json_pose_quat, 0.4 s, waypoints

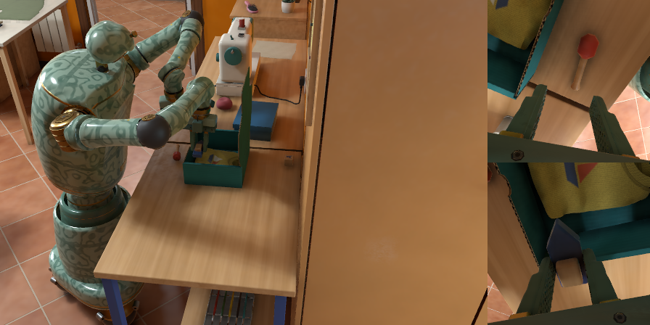R 481 -73 137, -6 -10 -99, 100 0 -6, 31. L 372 82 126, 3 6 -100, -98 -22 -4, 48. Base. Camera 806 -1396 1026, -10 81 -58, 99 13 0
{"right": {"position": [0.481, -0.073, 0.137], "rotation": [0.016, 0.706, 0.706, -0.056], "gripper": 0.031}, "left": {"position": [0.372, 0.082, 0.126], "rotation": [0.033, -0.780, 0.624, 0.008], "gripper": 0.048}, "base": [0.000, 0.000, 0.000]}

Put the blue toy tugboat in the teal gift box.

{"right": {"position": [0.523, -0.033, 0.103], "rotation": [0.015, 0.710, 0.701, -0.063], "gripper": 0.025}, "left": {"position": [0.365, 0.060, 0.095], "rotation": [0.022, -0.778, 0.628, 0.008]}}
